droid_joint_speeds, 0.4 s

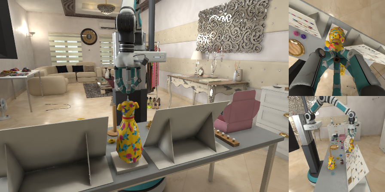R joints 22 50 77 0 53 97, 654 -242 352, -1 0 -100, -48 -88 0, 14, tips 0 -16 146, 15 -5 147, 9 12 147, -8 12 146, -15 -5 146. Torso joints 878. Base. Camera 1306 -432 493, -90 37 -24, 38 93 1

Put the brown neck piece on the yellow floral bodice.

[0.00, 0.05, 0.03, 0.01, -0.09, 0.06, 1.00, 0.000, 0.000, 0.000, 0.000, 0.000, 0.000, 0.000, 0.000, 0.000, 0.000, 0.000, 0.000, 0.000, 0.000, 0.000, 0.000, 0.000, 0.000, 0.000]
